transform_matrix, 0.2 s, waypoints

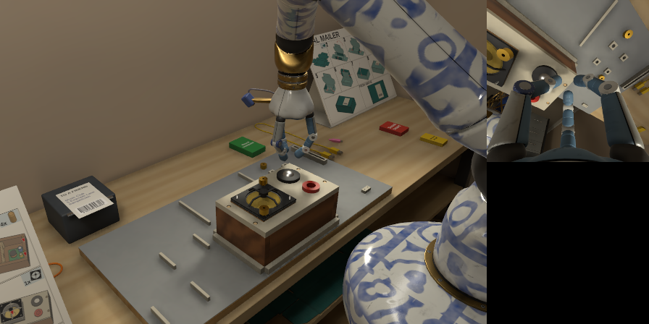R 499 -88 152, -1 0 -100, 15 -99 0, 23, tips 0 -20 146, 16 9 147, -16 10 147. Base. Camera -30 545 584, 64 -60 -49, -68 -73 0
matrix: 0.989 0.148 -0.010 0.499 0.148 -0.989 -0.002 -0.088 -0.010 0.001 -1.000 0.152; gripper: 0.023; thumb: 0.000 -0.020 0.146; index: 0.016 0.009 0.147; middle: -0.016 0.010 0.147
base: 0.000 0.000 0.000

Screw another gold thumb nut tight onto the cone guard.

matrix: 0.903 0.430 -0.005 0.505 0.430 -0.903 -0.002 -0.114 -0.005 -0.001 -1.000 0.148; index: 0.016 0.010 0.146
